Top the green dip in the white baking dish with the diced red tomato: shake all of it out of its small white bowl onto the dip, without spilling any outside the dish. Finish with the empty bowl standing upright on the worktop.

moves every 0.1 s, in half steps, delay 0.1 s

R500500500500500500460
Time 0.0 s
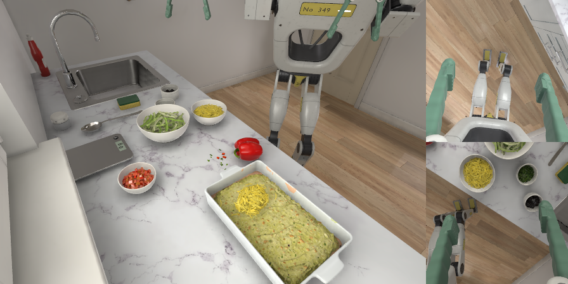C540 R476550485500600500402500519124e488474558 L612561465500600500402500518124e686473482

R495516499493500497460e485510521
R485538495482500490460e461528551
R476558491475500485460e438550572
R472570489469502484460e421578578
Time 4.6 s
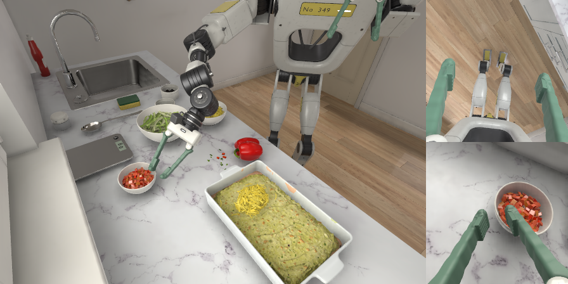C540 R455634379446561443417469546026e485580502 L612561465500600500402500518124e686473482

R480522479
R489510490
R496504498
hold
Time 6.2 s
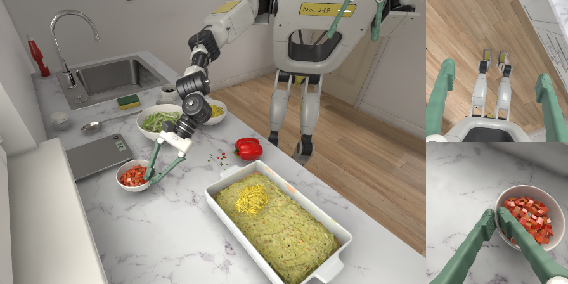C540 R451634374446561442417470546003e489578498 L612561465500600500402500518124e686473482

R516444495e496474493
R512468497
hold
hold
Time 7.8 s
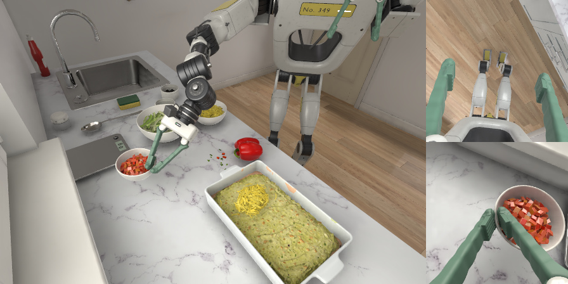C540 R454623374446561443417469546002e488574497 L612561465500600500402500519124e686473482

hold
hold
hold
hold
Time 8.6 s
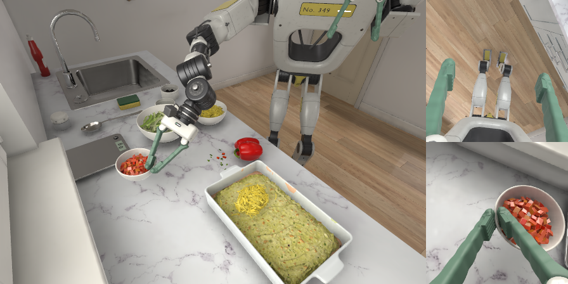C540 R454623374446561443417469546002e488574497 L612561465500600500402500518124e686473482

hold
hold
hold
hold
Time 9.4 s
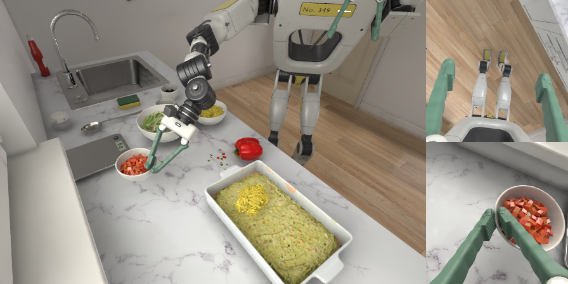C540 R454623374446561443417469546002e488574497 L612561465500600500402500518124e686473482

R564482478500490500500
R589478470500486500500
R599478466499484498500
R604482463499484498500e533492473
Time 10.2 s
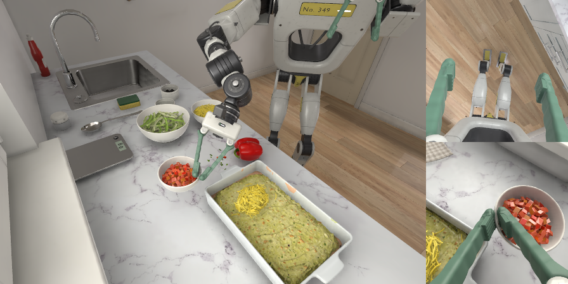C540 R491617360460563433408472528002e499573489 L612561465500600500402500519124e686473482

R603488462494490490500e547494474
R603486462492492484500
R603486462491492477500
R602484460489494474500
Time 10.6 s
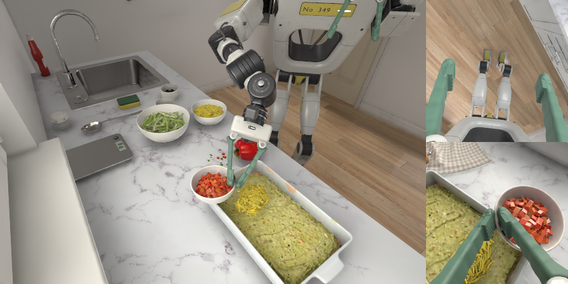C540 R514615352472563428404484523002e509572483 L612561465500600500402500518124e686473482

R602484460486496473500
R602486460485498472500
R601486458484498470500e550502486
R597488460481498469500e547504488
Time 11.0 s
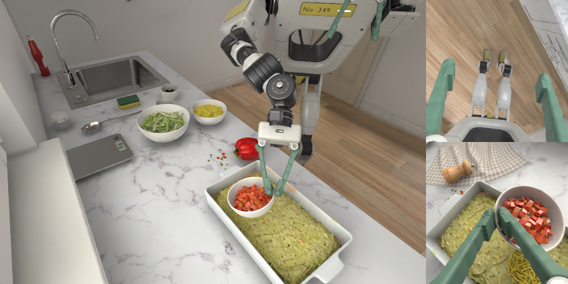C540 R536612343488560421402507520002e521572479 L612561465500600500402500518124e686473482

R590488463481500469500
R577490468483502471500
R563492474485502474500
R536496486491502485500
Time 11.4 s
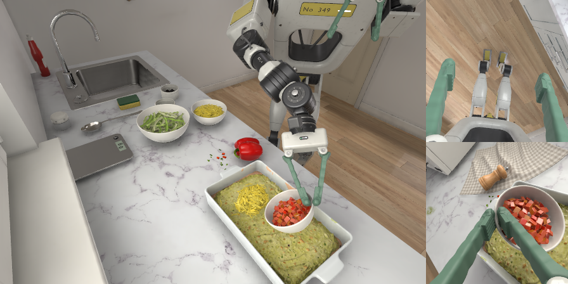C540 R554610335501551414407532518002e532573477 L612561465500600500402500518124e686473482

R510496497
hold
hold
R501498502
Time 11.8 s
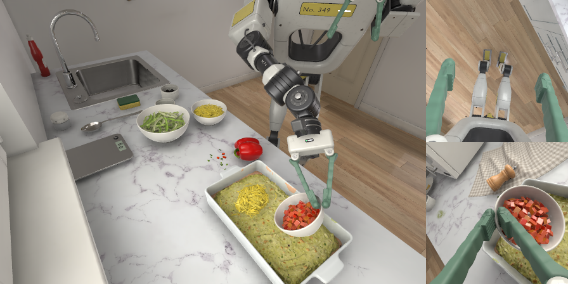C540 R557610334502549413409537518002e535574477 L612561465500600500402500518124e686473482

hold
hold
hold
hold
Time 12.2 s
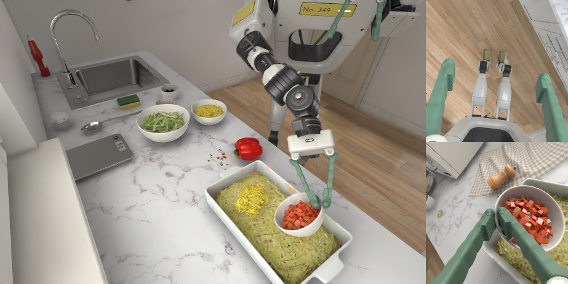C540 R557610334502549413409537518002e535575477 L612561465500600500402500518124e686473482

hold
R500498500
hold
hold
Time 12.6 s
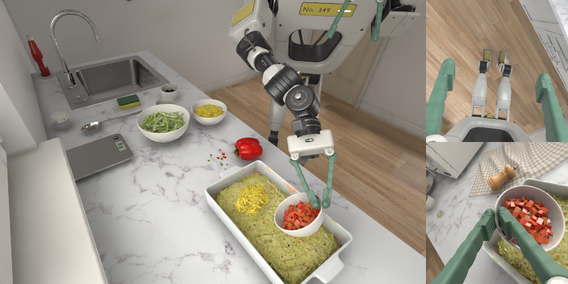C540 R557610334502549413409537518002e535575477 L612561465500600500402500519124e686473482

hold
hold
hold
hold
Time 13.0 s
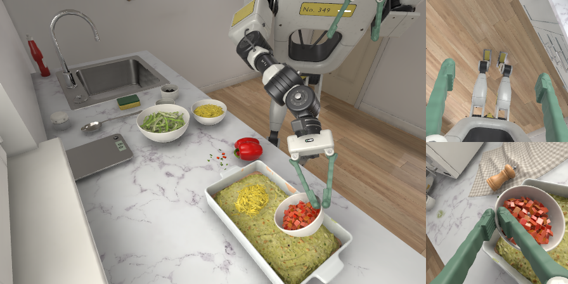C540 R557610334502549413409537518002e535574477 L612561465500600500402500519124e686473482

hold
hold
hold
hold
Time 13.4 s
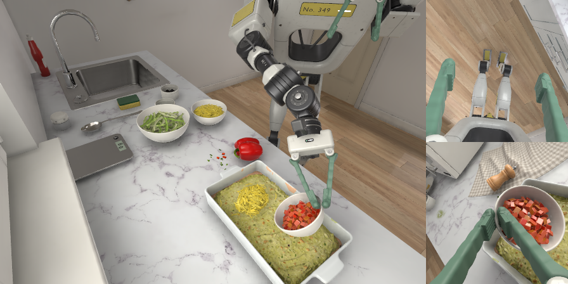C540 R557610334502549413409537518002e535574477 L612561465500600500402500519124e686473482

hold
hold
hold
hold
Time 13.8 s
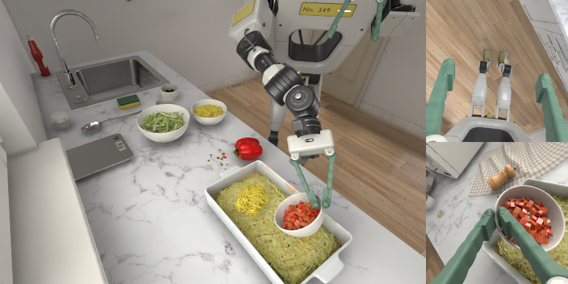C540 R557610334502549413409537518002e535574477 L612561465500600500402500518124e686473482

hold
hold
hold
hold
hold
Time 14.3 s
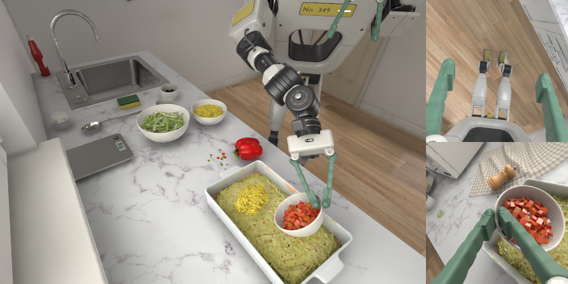C540 R557610334502549413409537518002e535574477 L612561465500600500402500518124e686473482

hold
hold
hold
hold
hold
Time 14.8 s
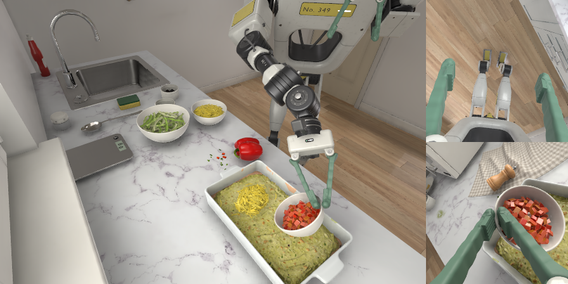C540 R557610334502549413409537518002e535574477 L612561465500600500402500518124e686473482

hold
hold
hold
hold
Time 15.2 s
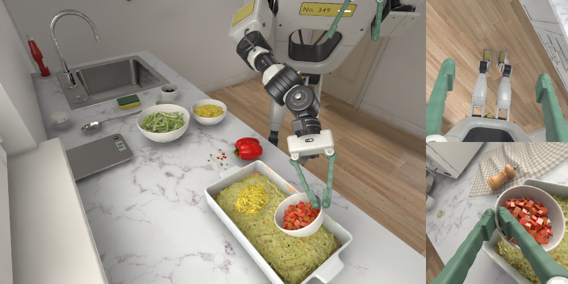C540 R557610334502549413409537518002e535574477 L612561465500600500402500519124e686473482

hold
hold
hold
hold
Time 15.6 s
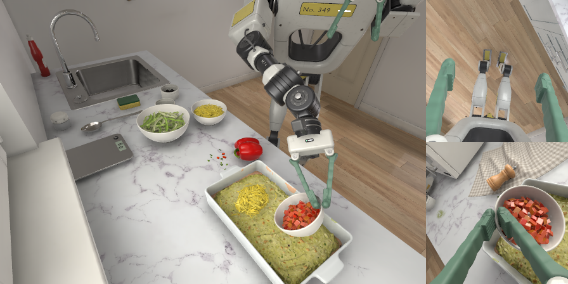C540 R557610334502549413409537518002e535574477 L612561465500600500402500519124e686473482

hold
hold
hold
hold
hold
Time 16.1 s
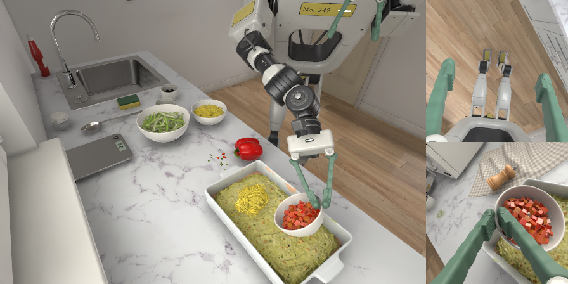C540 R557610334502549413409537518002e535574477 L612561465500600500402500519124e686473482

hold
hold
hold
hold
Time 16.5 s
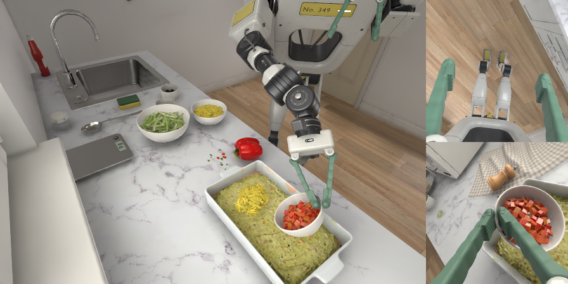C540 R557610334502549413409537518002e535574477 L612561465500600500402500519124e686473482

hold
hold
hold
hold
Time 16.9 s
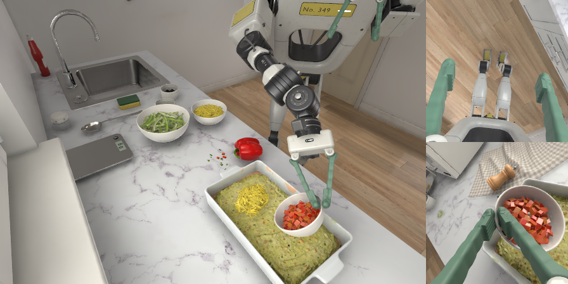C540 R557610334502549413409537518002e535574477 L612561465500600500402500519124e686473482

hold
hold
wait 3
R499502498495504487500
R498506497491508473500
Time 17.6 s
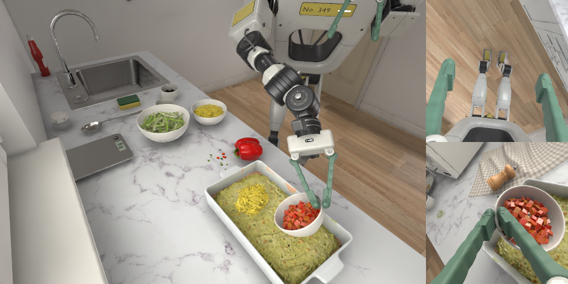C540 R557610334502549413409537518002e535574477 L612561465500600500402500518124e686473482

R495512496489512469500
R495508496488512468500
R495508499488510468500
R490504499488510468500
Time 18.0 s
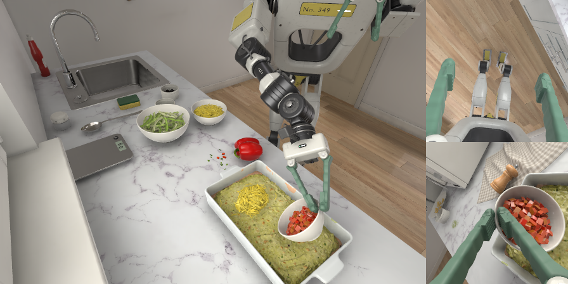C540 R557612333506541409421558521002e535582479 L612561465500600500402500519124e686473482

R490504499488512468500
R489506502489512469500
R488504503490510471500
R485496502488510472500
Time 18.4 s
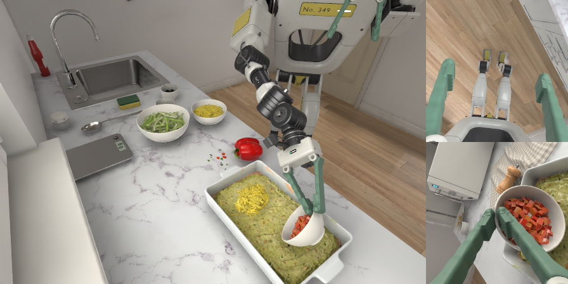C540 R554614332507531405439577521002e535589482 L612561465500600500402500519124e686473482

R484492505489510474500e494522513
R485496507492508475500e491522512
R483494506490508476500e496522512
R485496507490508476500e503524512
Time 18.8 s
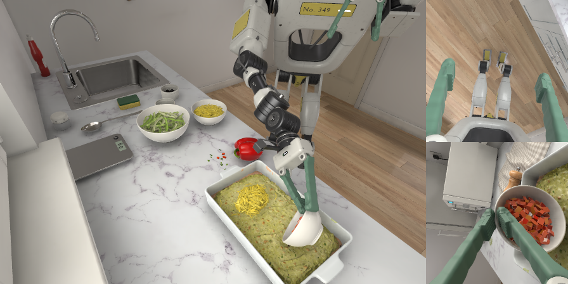C540 R551613333506523403458589518002e534594485 L612561465500600500402500518124e686473482

R485492507491508477500
R488492507491508477500
R485490507490508476500
R485492507491508477500
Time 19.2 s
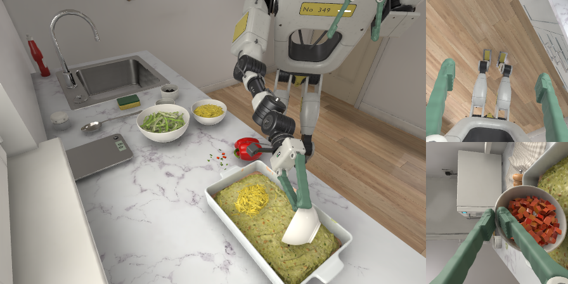C540 R547612334504515401475596514002e534599487 L612561465500600500402500518124e686473482

R485492507491508477500
R488492507491508477500
R488492507491508477500
R490488506491508477500
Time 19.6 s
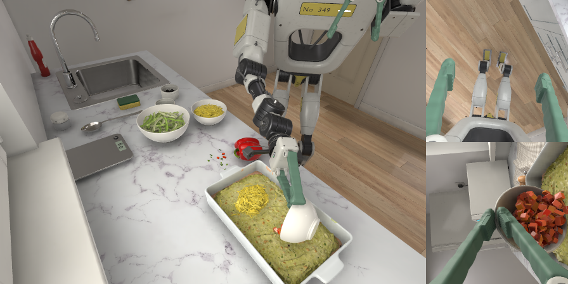C540 R544611336500509400494599509002e536603490 L612561465500600500402500518124e686473482

R488490507493508476500
R488492507493508476500
R488494507491506477500
R488496507491508477500
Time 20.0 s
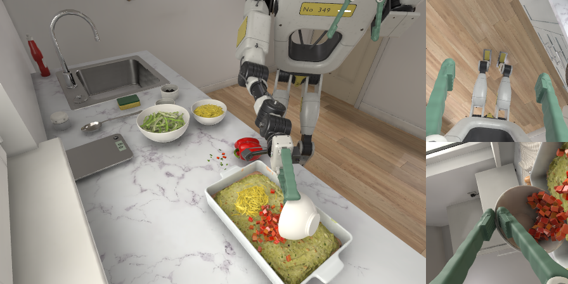C540 R541609337495504400511599503002e539606491 L612561465500600500402500518124e686473482

R486496508491508477500
R489494509491508477500
R490498511491508477500
R492500510493508476500
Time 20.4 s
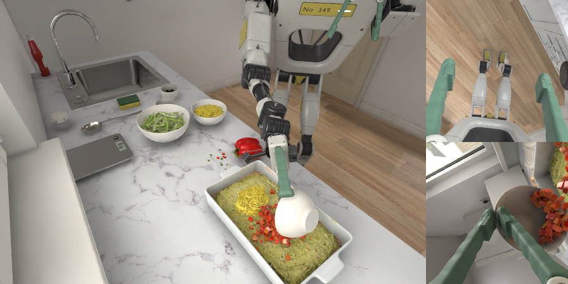C540 R539608339490499400528596496002e543608493 L612561465500600500402500518124e686473482

R489500509493508476500
R492498507492508479500
R503498493495504487500
R510496485
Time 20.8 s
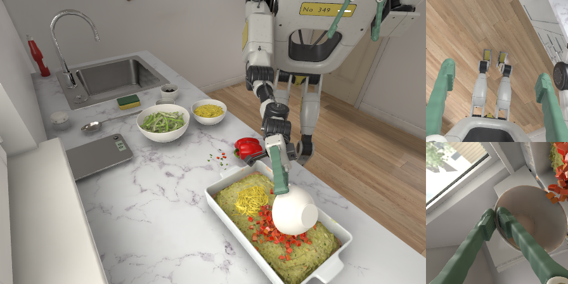C540 R537608341484495401543589489002e547610494 L612561465500600500402500518124e686473482

R496494505e491506505
R483498526e479534527
R495500508499500498500
R513494478
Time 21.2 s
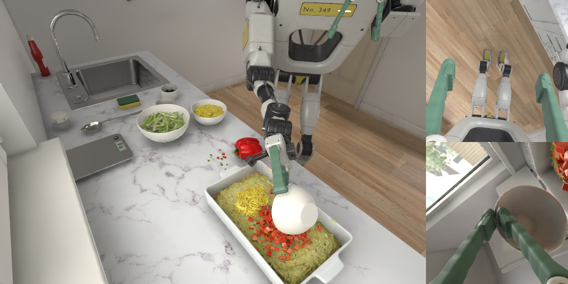C540 R536608342483495402545589488002e546611495 L612561465500600500402500518124e686473482

R505492492
R488498523
R490492518
R505480492
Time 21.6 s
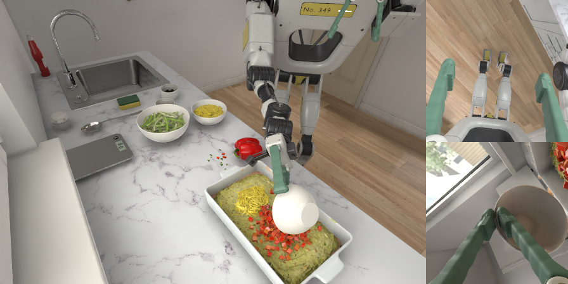C540 R536607342483496402546588488002e547611495 L613561465500600500402500518124e686473482

R510486485
R508496493
hold
R499496503
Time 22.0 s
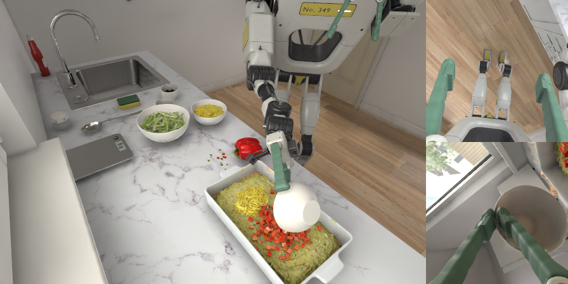C540 R537605340483495402546588488002e547609493 L612561465500600500402500519124e686473482

hold
R500498500501498502500
R501488497505494513500
R497476495511488522500
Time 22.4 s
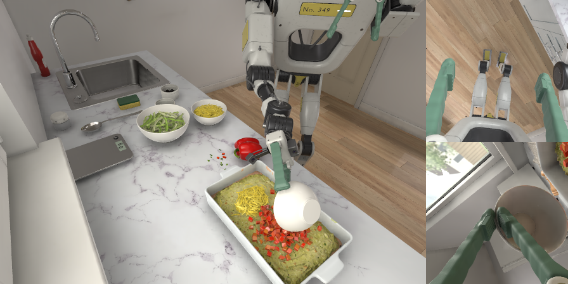C540 R537605341484495401545588488002e547609494 L612561465500600500402500519124e686473482

R488474500514484527500
R480476505516484530500
R470480509517484529500e427488502
R464482510517484529500
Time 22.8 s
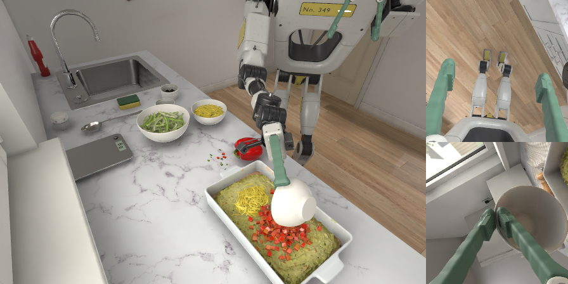C540 R535600340493503400527596501002e537609494 L612561465500600500402500518124e686473482

R455488515517484529500
R449490519517484529500
R441492522517486529500
R437496524519486531500
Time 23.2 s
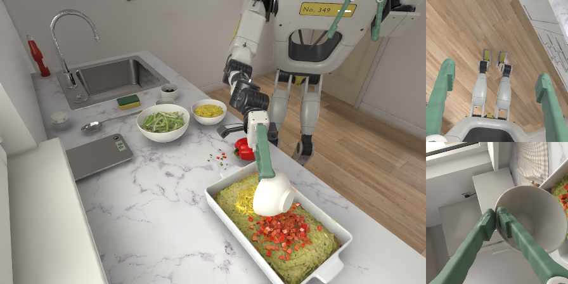C540 R526597343503516401504599517002e521605495 L612561465500600500402500518124e686473482

R436498525519488531500
R432504527520488530500
R429508526520488530500e441454503
R428510527519490531500e444452503
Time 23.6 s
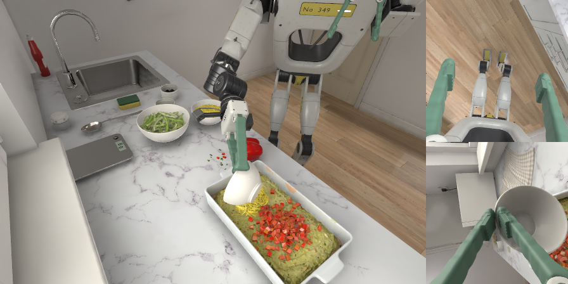C540 R511597349506531405479593530002e508598496 L612561465500600500402500519124e686473482

R429512529519490531500
R430514530520490530500
R431518529520490530500
R431520529520492533500
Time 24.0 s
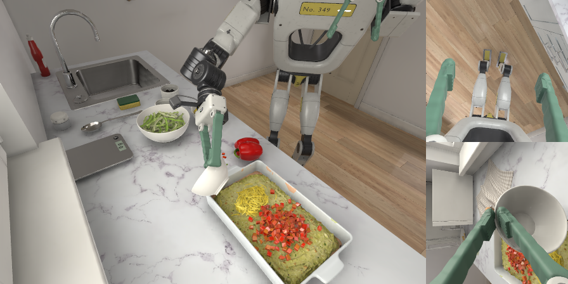C540 R496600355504546411455580539002e497588497 L612561465500600500402500518124e686473482

R431522529520494533500
R433524528519494531500
R439528527520492533500
R441528526518494534500
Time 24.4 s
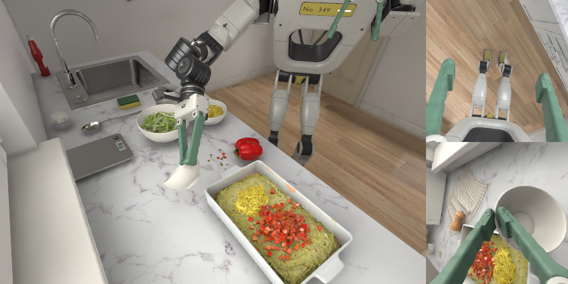C540 R481605361496558419436561546002e491580497 L612561465500600500402500519124e686473482

R444530524518494534500
R447532525518494534500
R451534523516496535500
R457536521516496535500
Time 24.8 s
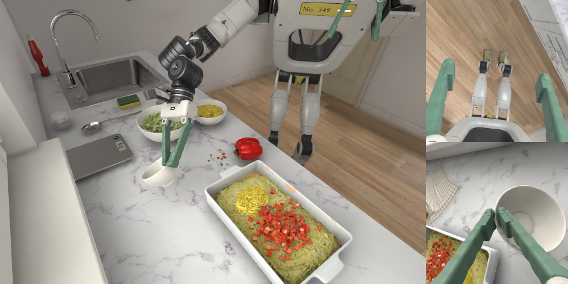C540 R468612367484566427421535549002e488576498 L612561465500600500402500519124e686473482

R462536518515496533500
R464536517515496533500
R468540517514496536500e497502499
R472540515514498536500e500502500
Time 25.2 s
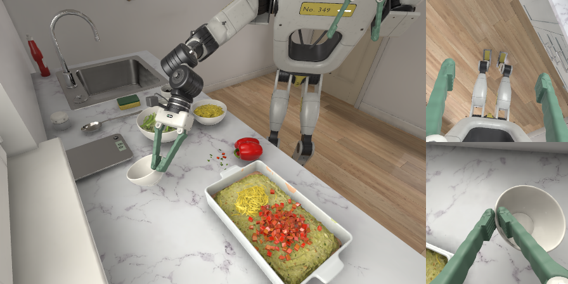C540 R459621371469568434413508549002e487577499 L612561465500600500402500518124e686473482

R477538512513498534500
R480538510512498532500
R485544509508498525500
R485544507506500517500
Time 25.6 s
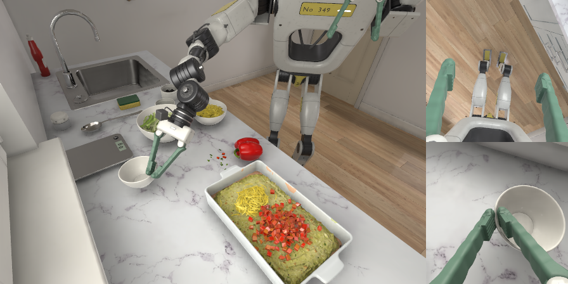C540 R454630374453565440414481547002e488578499 L612561465500600500402500518124e686473482

R489540504
R497532502
R499520503
hold
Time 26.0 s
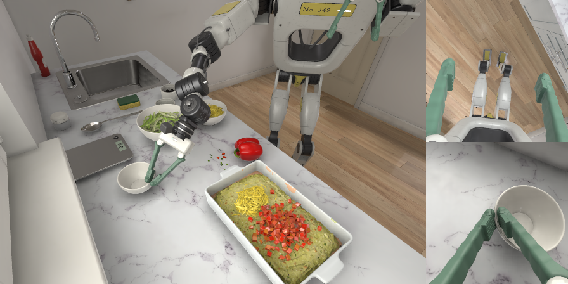C540 R451639374448563442415473546002e490581499 L612561465500600500402500518124e686473482

hold
hold
R500504500502502499520
hold
